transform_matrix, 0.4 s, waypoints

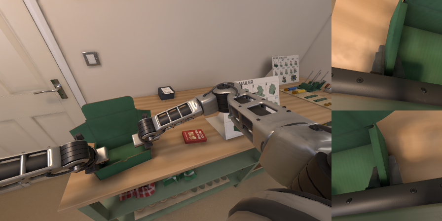R 484 -126 20, 46 -3 -89, -7 -100 0, 10. L 482 85 19, 44 -3 -90, -6 -100 1, 9. Base. Head -29 35. Camera 113 -42 479, 72 -39 -58, -48 -88 0
right matrix: 0.886 -0.070 0.458 0.484 -0.062 -0.998 -0.033 -0.126 0.459 0.001 -0.888 0.020; gripper: 0.010
left matrix: 0.895 -0.059 0.443 0.482 -0.051 -0.998 -0.031 0.085 0.444 0.005 -0.896 0.019; gripper: 0.009
base: 0.000 0.000 0.000
head: -0.500 0.619

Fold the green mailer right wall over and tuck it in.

right matrix: 0.881 -0.073 0.467 0.484 -0.065 -0.997 -0.033 -0.126 0.469 -0.001 -0.883 0.030; gripper: 0.022
left matrix: 0.886 -0.057 0.461 0.482 -0.043 -0.998 -0.040 0.085 0.463 0.016 -0.886 0.029; gripper: 0.022
base: 0.000 0.000 0.001
